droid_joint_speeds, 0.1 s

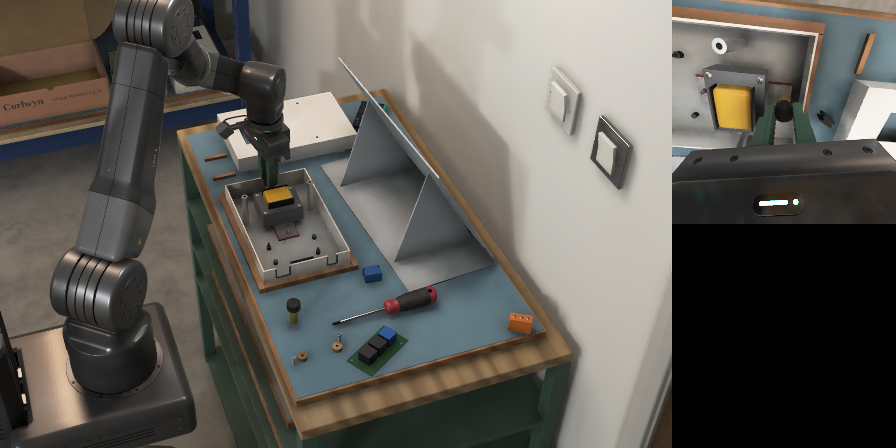R joints -50 44 84 0 52 -141, 446 353 83, 0 0 -100, -18 98 0, 21. Torso joints 423. Base. Camera 19 -1194 1370, 26 70 -66, 94 -34 1

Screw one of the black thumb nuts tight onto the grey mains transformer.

[0.00, 0.01, -0.02, 0.00, 0.02, 2.07, 1.00, 0.000, 0.000, 0.000, 0.00]
